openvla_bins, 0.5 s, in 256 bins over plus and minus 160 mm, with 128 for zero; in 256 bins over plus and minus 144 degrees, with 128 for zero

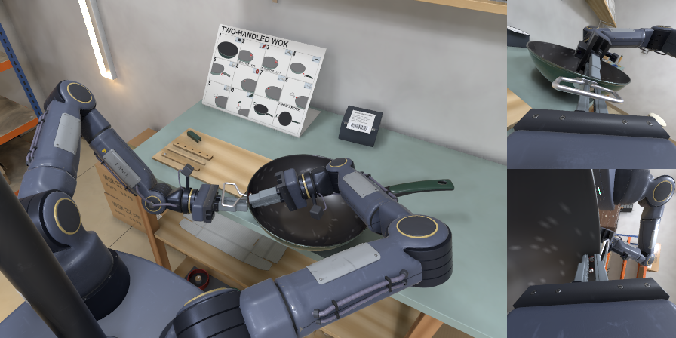R 5 81 899, -94 29 20, -34 -60 -73, 10. L -25 93 908, 100 8 -6, -9 45 -89, 7. Base. Camera 746, 0 -74 -67

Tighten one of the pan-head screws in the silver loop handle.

128 128 128 128 128 128 0 127 128 129 132 127 127 11 128 128 128
